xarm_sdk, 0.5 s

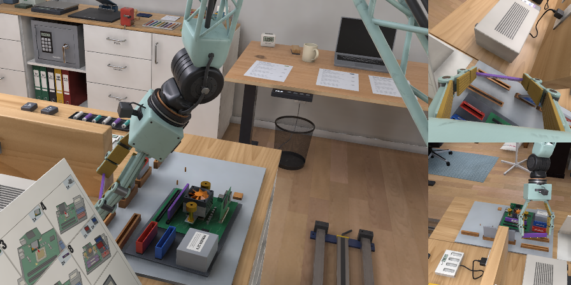R 691 -388 122, 56 10 -83, 35 -93 12, 127. Base. Camera 290 388 682, 18 -87 -45, -97 -24 7
arm.set_servo_cartesian([691.1, -388.3, 122.3, 171.7, -33.5, 25.2])
arm.set_gripper_position(612)
base.move(0.0, 0.0, 0.0)

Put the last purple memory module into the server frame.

arm.set_servo_cartesian([665.2, -417.4, 120.7, 160.3, -32.1, 66.8])
arm.set_gripper_position(565)
base.move(0.0, 0.1, 0.0)
